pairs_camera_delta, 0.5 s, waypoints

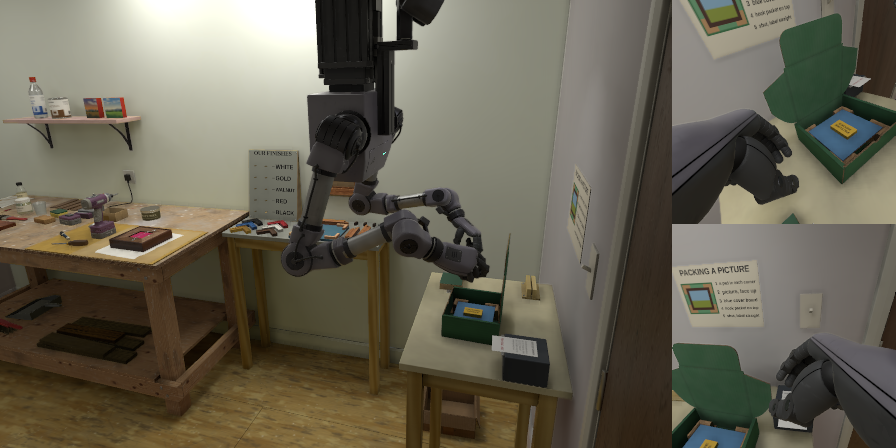R 361 124 1242, 47 54 70, 84 -4 -53, 26, tips 15 27 125, 22 67 125, 5 67 125, -11 40 66, -27 38 59. L 459 113 1653, -14 99 3, -82 -13 56, 25, tips 15 -27 124, 22 -66 125, 5 -67 125, -11 -40 66, -27 -38 59. Base. Camera 811, -4 -95 -32

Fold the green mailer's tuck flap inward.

R: position x=+0 y=+0 z=-1 rotation rx=-0.1 ry=+0.0 rz=+0.0 thumb thumb_x=+0 thumb_y=+0 thumb_z=+0 index index_x=+0 index_y=+0 index_z=+0 ring ring_x=+0 ring_y=+0 ring_z=+0 little little_x=+0 little_y=+0 little_z=+0 | L: position x=-1 y=+1 z=-1 rotation rx=-0.1 ry=+0.0 rz=+0.0 thumb thumb_x=+0 thumb_y=+0 thumb_z=+0 index index_x=+0 index_y=+0 index_z=+0 middle middle_x=+0 middle_y=+0 middle_z=+0 ring ring_x=+0 ring_y=+0 ring_z=+0 little little_x=+0 little_y=+0 little_z=+0 | base forward=-2 left=+17 turn_left=-0.8
